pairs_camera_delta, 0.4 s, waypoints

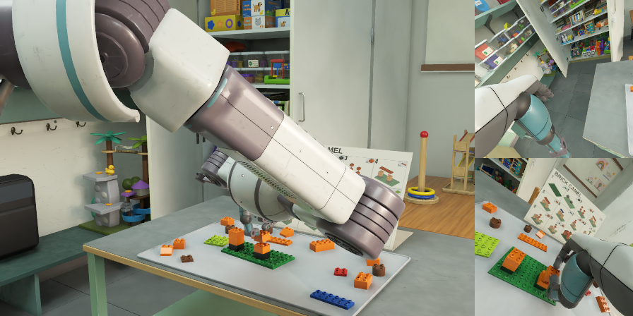R 68 204 1324, 15 97 21, 71 -25 65, 7, tips 24 39 133, 26 76 135, 9 56 79. L -435 -188 1373, 1 98 18, 14 18 -97, 119, tips 22 14 152, 30 -130 154, 6 -130 154. Camera 522, -1 -98 -18

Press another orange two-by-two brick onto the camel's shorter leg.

R: position x=-5 y=+4 z=+1 rotation rx=-0.1 ry=+0.1 rz=+0.1 grip=-7 thumb thumb_x=+0 thumb_y=+7 thumb_z=-3 index index_x=+1 index_y=-7 index_z=-3 middle middle_x=+0 middle_y=-1 middle_z=+1 | L: position x=+0 y=+0 z=+0
